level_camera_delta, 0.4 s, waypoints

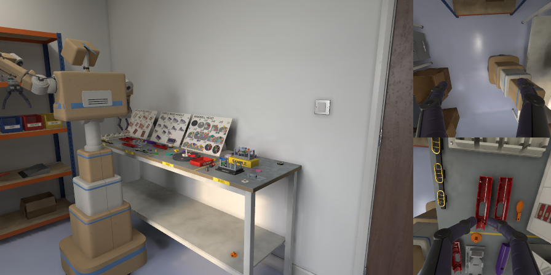R -769 381 2439, 0 100 0, 67 0 74, 18, tips 0 -18 146, 0 17 146. L -1266 122 1786, 0 100 0, 70 0 72, 126, tips 0 75 146, 0 -74 147. Base. Camera 501, 0 19 98, 100 1 0

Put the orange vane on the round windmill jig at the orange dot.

R500500500t500500500i500500500 L500500500500500500500 B533500500
